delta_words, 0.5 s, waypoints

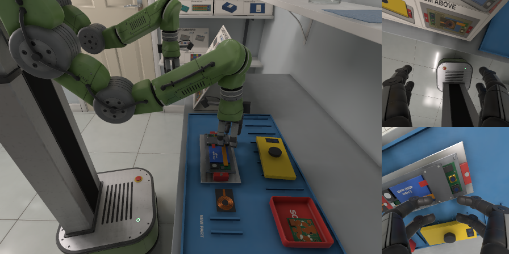R 128 412 493, 10 99 -4, 35 0 94, 40, tips 19 -28 131, 18 28 130, -18 27 130, -18 -27 131. L -78 340 814, 0 100 0, 20 0 -98, 126, tips 18 74 147, 18 -74 147, -18 -74 147, -18 74 147. Base. Camera 465, 0 59 80, 100 0 0

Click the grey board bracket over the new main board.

R left 31 down 2 near 10 tipaway 3 cw 52 tipleft 3 close 1t500500500i500500501m500500500r500500499 L right 0 tipaway 0 B500500500
